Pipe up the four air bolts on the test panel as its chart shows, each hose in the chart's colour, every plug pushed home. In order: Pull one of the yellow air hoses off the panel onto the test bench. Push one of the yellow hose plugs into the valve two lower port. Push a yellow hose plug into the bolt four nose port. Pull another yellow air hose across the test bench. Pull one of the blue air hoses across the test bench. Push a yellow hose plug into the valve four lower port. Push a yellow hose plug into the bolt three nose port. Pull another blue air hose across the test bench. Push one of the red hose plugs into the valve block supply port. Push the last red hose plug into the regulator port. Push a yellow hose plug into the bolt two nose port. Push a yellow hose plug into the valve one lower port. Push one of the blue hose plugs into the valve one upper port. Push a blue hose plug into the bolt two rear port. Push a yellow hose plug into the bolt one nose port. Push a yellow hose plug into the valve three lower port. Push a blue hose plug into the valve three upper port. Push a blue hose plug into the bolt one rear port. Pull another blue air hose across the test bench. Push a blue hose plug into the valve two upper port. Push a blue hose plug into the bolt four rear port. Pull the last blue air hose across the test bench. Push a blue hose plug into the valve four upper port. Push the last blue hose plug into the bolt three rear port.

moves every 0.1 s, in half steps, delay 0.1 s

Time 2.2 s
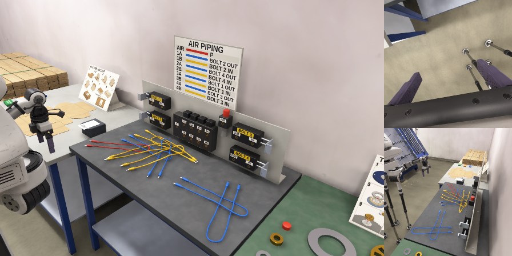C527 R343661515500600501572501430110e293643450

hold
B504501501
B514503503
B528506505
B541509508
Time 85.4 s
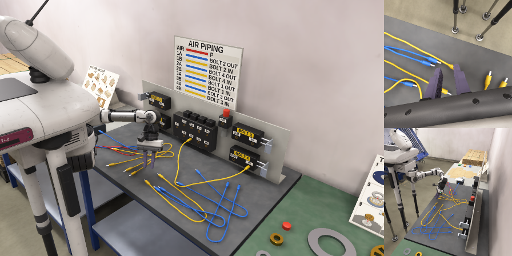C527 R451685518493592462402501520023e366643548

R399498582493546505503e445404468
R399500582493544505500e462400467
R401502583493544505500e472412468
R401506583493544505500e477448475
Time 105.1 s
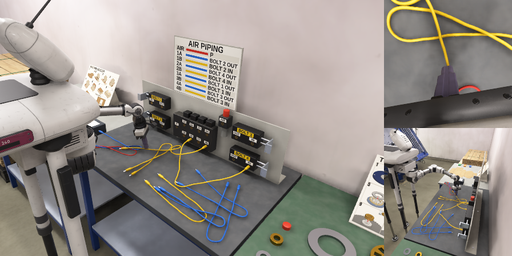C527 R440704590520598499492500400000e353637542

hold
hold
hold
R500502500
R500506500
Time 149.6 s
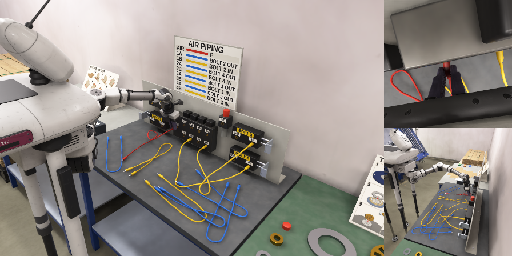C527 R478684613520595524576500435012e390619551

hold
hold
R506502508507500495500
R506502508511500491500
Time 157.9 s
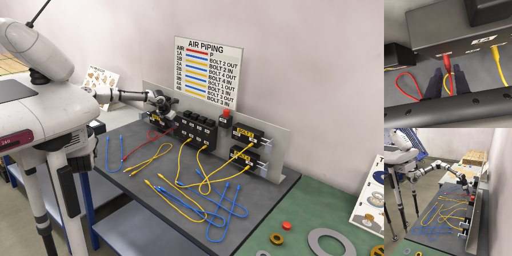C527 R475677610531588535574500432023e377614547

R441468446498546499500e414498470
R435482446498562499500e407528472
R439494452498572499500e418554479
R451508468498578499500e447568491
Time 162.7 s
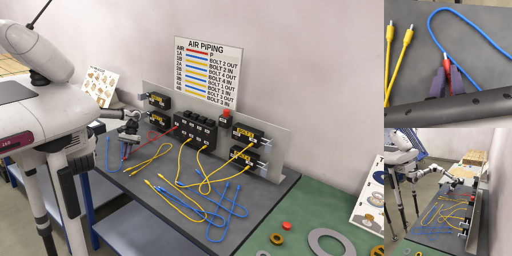C527 R415707569484587453405500532012e355634542

R539448470500468500500
R551448451500458500500
R556448442500452500500e476474482
R557446441498448499500e476466479
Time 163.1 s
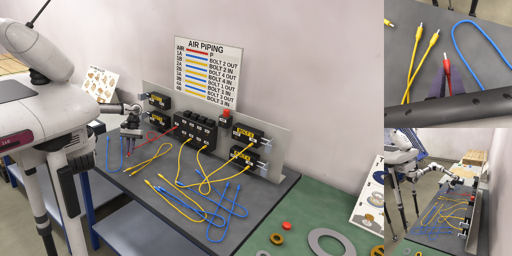C527 R425696561497587451400500505012e352627540

R557446441498448499500e476464476
R558446439498448499500e477464475
R558446439498448499500e478458473
R557446441498448499500e481460473
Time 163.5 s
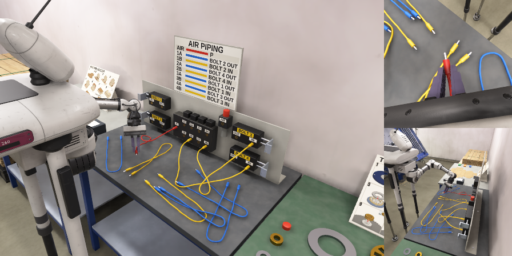C527 R435685550514587453404500472012e348621536

R563448446500448500500e488482484
R569450454500448500500e492488491
R576454468498450499500e507492504
R582458479498450499500e522486511
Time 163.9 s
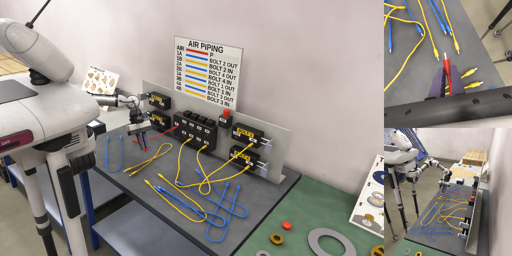C527 R449674538531587461422500438012e345615532

R587458483500450500500e535482517
R588458484500450500500e543480521
R588458484500450500500e549488526
R588460484501450498500e559492530
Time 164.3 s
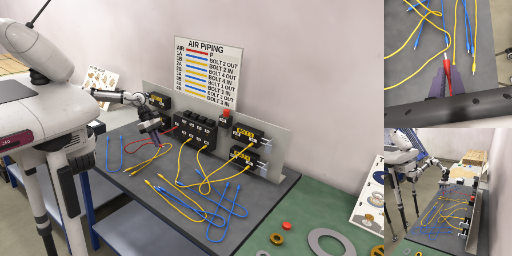C527 R467665534543587475450500413012e353611535

R590460485501450498500e567492532
R590460488500450500500e580490533
R588464500500446500500e590494531
R590468515500442500500e598500530
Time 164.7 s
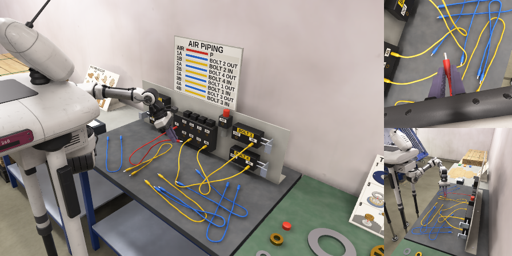C527 R487656530549587492485500401012e368609542

R595474538501436498500e611512531
R596482557501432498500e619514524
R592488565500428500500e623506512
R587488565502428501500e623506502
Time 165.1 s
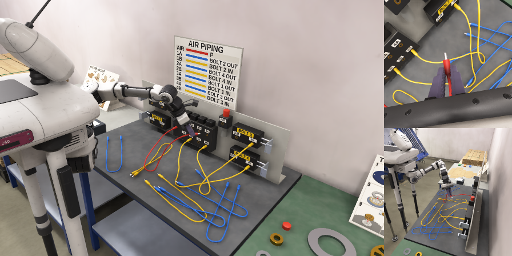C527 R507650537548587515531500405012e391610549

R579490561503436500500e614500491
R572496560503448500500e598490482
R559502557502466501500e575494484
R546506548500482500500e552504489
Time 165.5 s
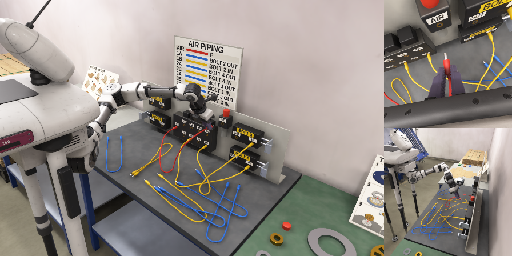C527 R525648551535587535570500429012e416610547

R528508535
R514508523
R506504511
hold
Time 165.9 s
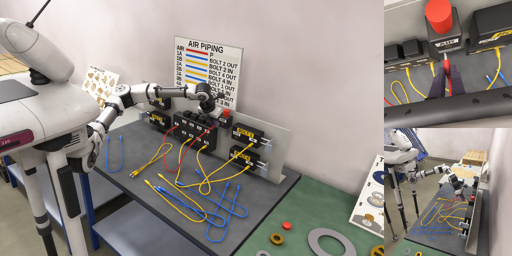C527 R532649558533587538576500435012e424611546

hold
hold
hold
R502502494507500495500
R506504490512500489500
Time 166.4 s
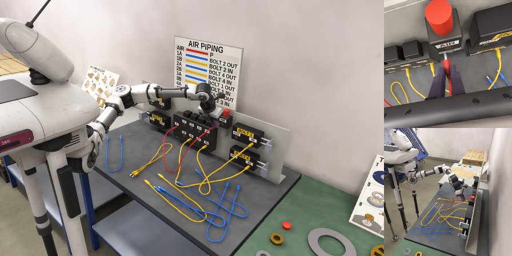C527 R532650559533587538576500435012e424612546

R509504492512500489500
R513504501509500492500
R513502509
R512500513
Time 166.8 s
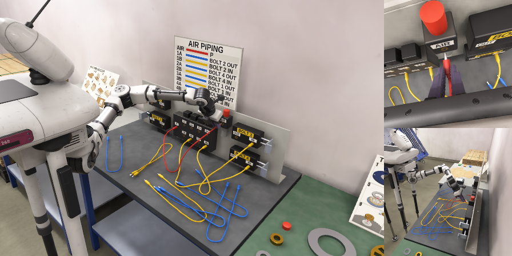C527 R534650557538581544576500435012e423612546

R511500512
R508500509501500498500
hold
hold
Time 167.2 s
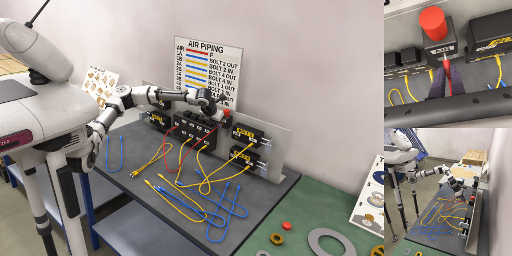C527 R536650559538581544576500435012e424613546

R509500514
R512500516e505496497
R515500519
R517498523
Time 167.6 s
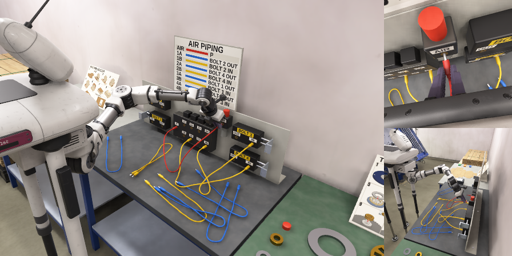C527 R536651559538582544576500435012e425612545

hold
hold
R509498514
R505498510
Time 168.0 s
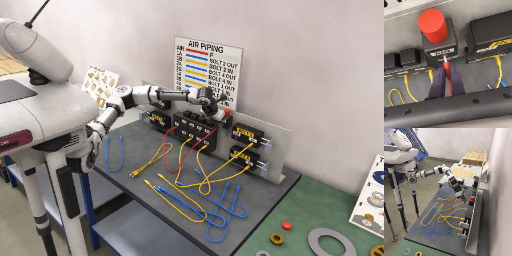C527 R537651560537582544576500435012e426612545

R502496504
R499496502
hold
hold
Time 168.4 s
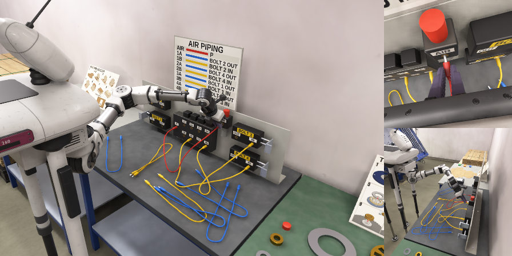C527 R537650560539580545576500435012e424612546

hold
R500500500
R500500500500500500510
R500500500500500500507
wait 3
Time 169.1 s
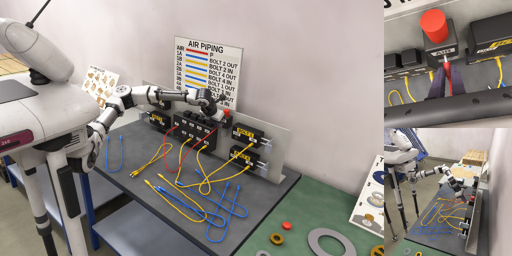C527 R537650560539580545576500435020e424612546

hold
hold
R502500504497500503500
R505500507495500506500
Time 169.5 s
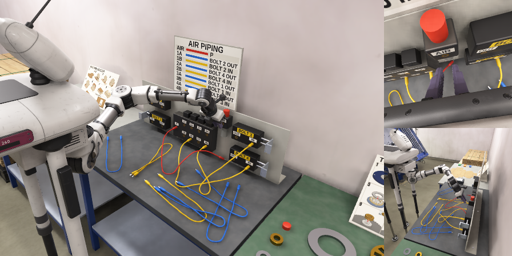C527 R537650560538581545576500435019e425612546

R509500508492500506500
R511498509491500508500
R508498509491500508500
R505498507495500506500
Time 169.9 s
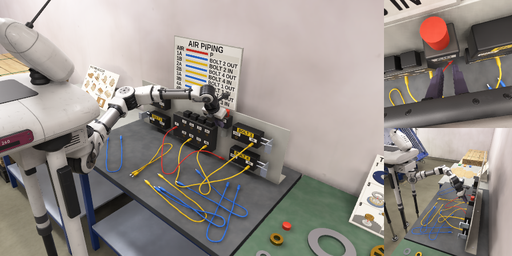C527 R538650562534585540576500435019e428613545

R503500503497500503500
hold
hold
R499498502500500500481
hold
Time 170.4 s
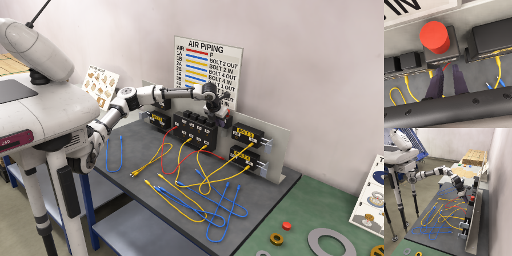C527 R539650562533587538576500435019e430613544

R500500500
hold
hold
hold
hold
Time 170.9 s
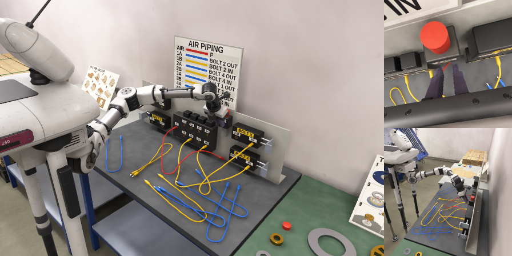C527 R539650562533587538576500435017e430613544

hold
hold
hold
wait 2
R492500491500500500510
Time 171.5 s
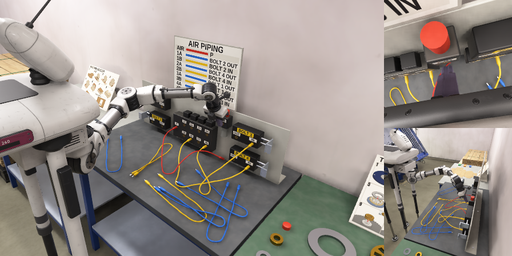C527 R539650562533587538576500435000e430613544

R483500480500498500512e483488501
R468498464e469484505
R457498449500500500520e462484507
R451500444e461488508
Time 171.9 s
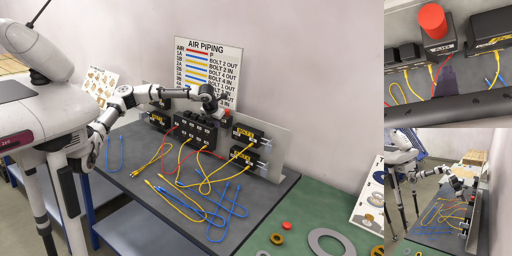C527 R534650556533586539576500435000e427611545

R452502445499500502523e468500509
R465500458e476506509
R478500473
R489500485
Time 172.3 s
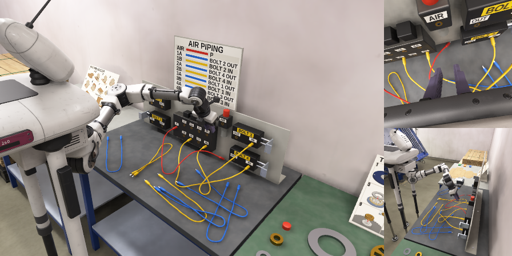C527 R525650546533586538576500435023e419611546

hold
hold
hold
R489510509499504502503
R476522521495510503507
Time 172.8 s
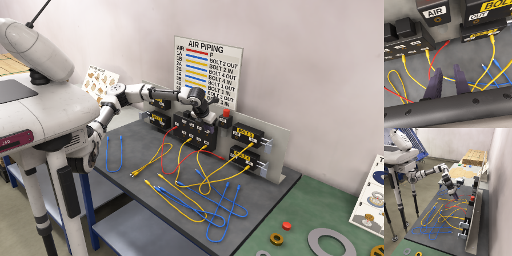C527 R524650545532587538576500435023e419611547

R459540538491516508500
R446554553487520512512e442540521
R443564556487522512500e442542518
R450566552489520512500e450546515
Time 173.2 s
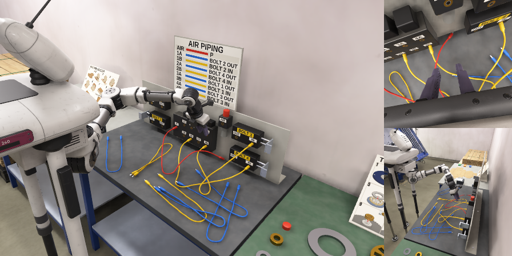C527 R516658553531591529569500427035e409617550

R468566536492514509500e472542510
R489562525496506505500e489532506
R501546514
R502530507
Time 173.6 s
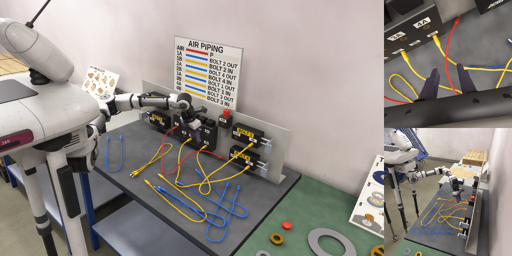C527 R509672561528594521560500420035e402626553

R502512501
hold
R500500500
hold
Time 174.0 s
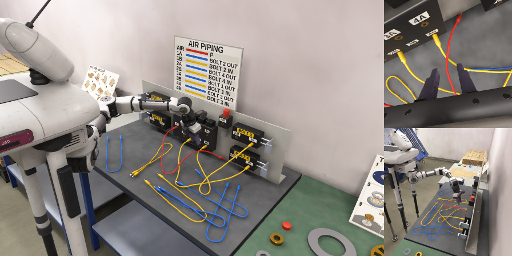C527 R509676562528594521561500420035e403628553

R500502500
R494506495499498502500
R485514490497496503496
R470526482496490505500
R460536476495486506493
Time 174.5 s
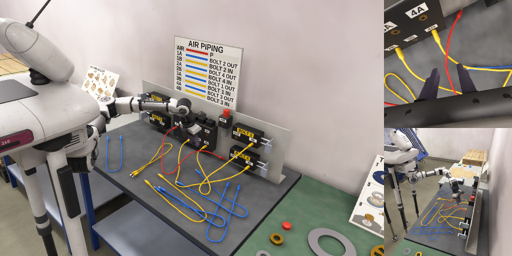C527 R507678561526594520563500422035e402628553

R459540474493486508500e480508501
R466540478493488508500e486508501
R479542487496492505500e494508500
R491542498497496503500e502518501
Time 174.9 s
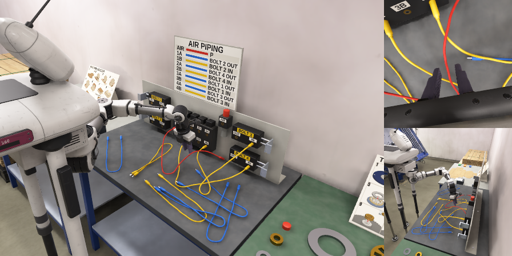C527 R499687556519596519570500428028e398631554

R502540504e506522502
R508538507e509522502
R508538507e507518501
R508536507
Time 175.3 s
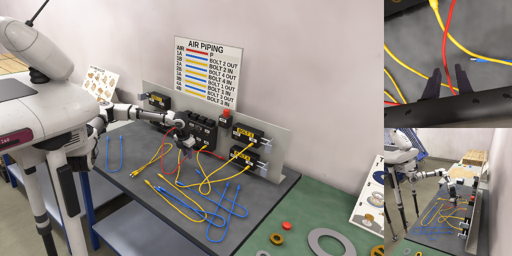C527 R500696557518597518571500429028e398635554

R503526505
R503514503
R502506501
hold
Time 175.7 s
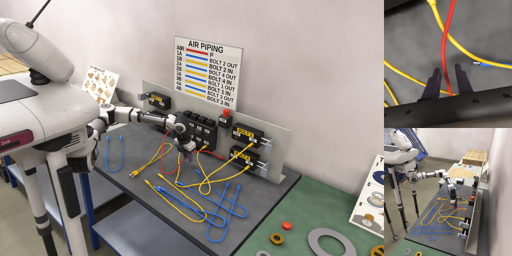C527 R500700558518597518571500429028e399638554

hold
R500500500500500500472
hold
hold
hold
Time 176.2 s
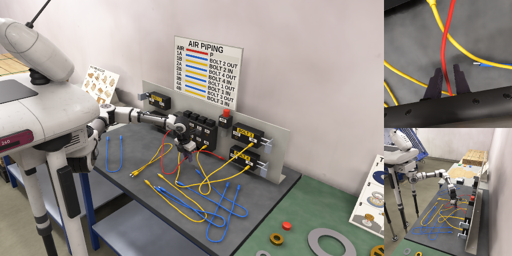C527 R501701558518597518571500429016e400638554

hold
hold
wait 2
R498490499
R495478496
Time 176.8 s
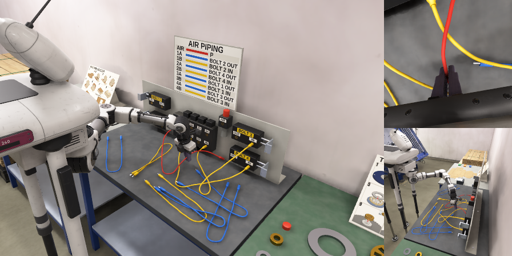C527 R500700558518597518571500429005e400638554

R492460493
R489444491e491466498
R486434488500498500500e490460496
R486428488e488460495
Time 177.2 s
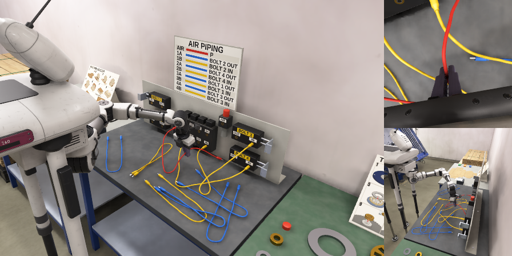C527 R498689556518597518571500429005e397631554

R484426488500496500500
R481422489500492500500
R478418489500490500500
R476416487499490502500e485450490
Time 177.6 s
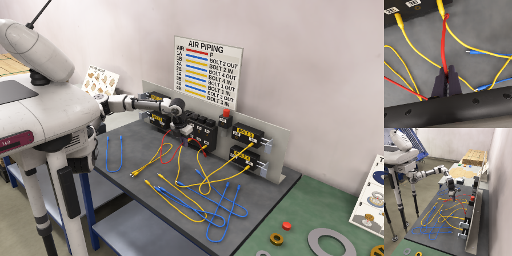C527 R495674553518597519574500432005e395625553

R476416487499488502500
R474416490502486501500
R467426498502480501500
R460440510500472500500
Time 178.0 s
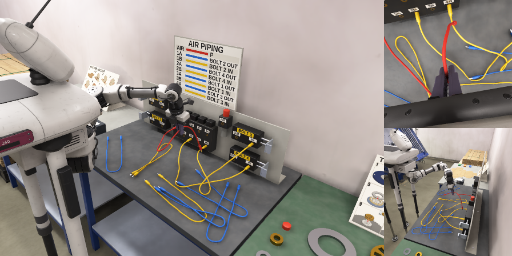C527 R489656551515597521580500440005e392615550

R448460529500460500500e465468485
R438476544500448500500e459470483
R431484551500440500500e456476483
R430488556500440500500e461482484
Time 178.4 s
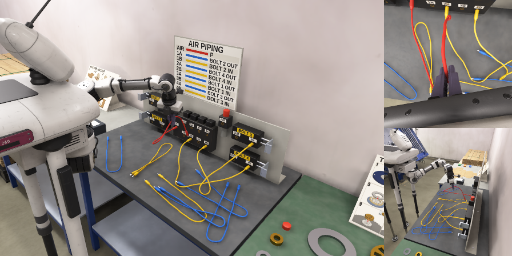C527 R477648558508597525595500469005e384608547

R432494557499446502500e464488487
R437502557499454502500e467494490
R446514559502464501500e471504493
R450522560502474501500e474512496
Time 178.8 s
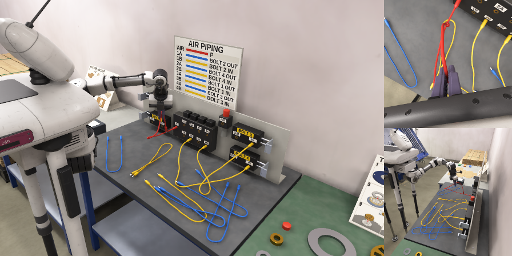C527 R463647570498597525600500507005e376606544

R455526561500480500500e473516498
R457528561498482499500e479516500
R456530560500482500500
R458528557500484500500
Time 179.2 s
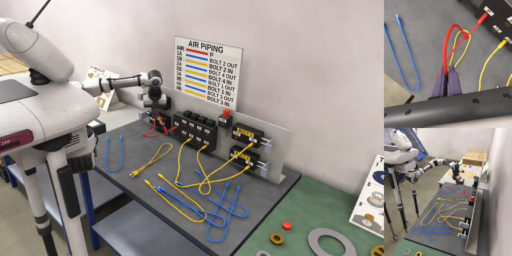C527 R453653584494597524597500523005e371609544

R474516536500490500500
hold
R500500500
hold
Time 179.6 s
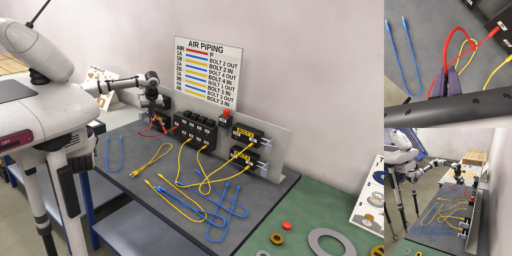C527 R448656590493597523596500529005e369612544

hold
hold
R497502503
R486514519500494500500
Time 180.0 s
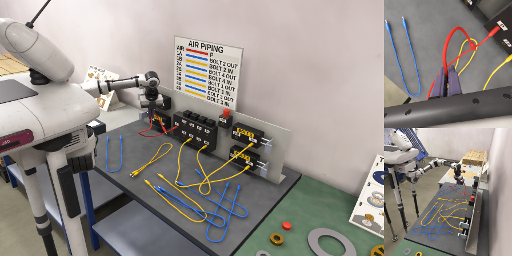C527 R448656590493597524596500529005e369612544

R473530534500488500500
R477546523498488499500e490518502
R491556498e490520502
R501562477497498500500e493526505
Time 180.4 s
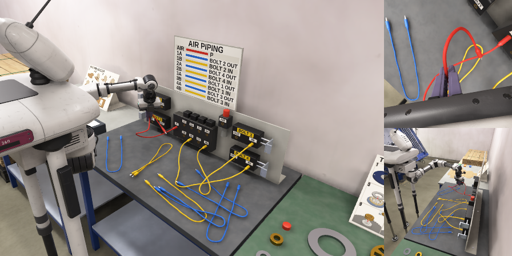C527 R444664594492597522593500536005e367615544

R508566467e490530505
R510570464498500499500e493530505
R510570464497500497500e493532505
R509570465e498534506
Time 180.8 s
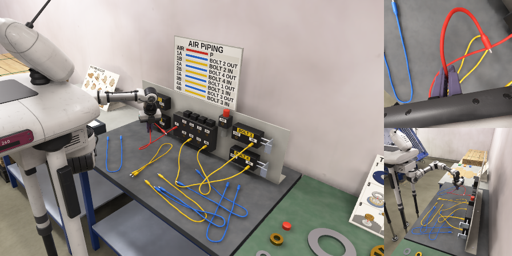C527 R446679587492597521593500536005e365621545

R509568468e500530506
R508568473e499528504
R508566475
R508564475
